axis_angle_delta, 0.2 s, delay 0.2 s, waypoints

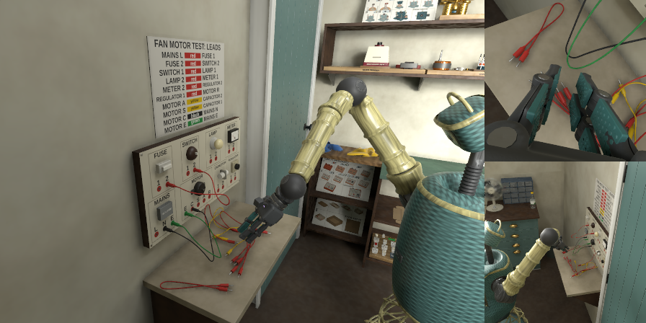R 733 78 924, 63 16 -76, 35 -93 10, 24. Base. Camera 617 921 1500, 15 -93 -34, -99 -17 2

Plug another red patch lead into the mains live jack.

position: 3.1 -0.5 -4.0; rotation: 0.02 0.33 0.94 22.4
base: 0.0 0.0 -0.1
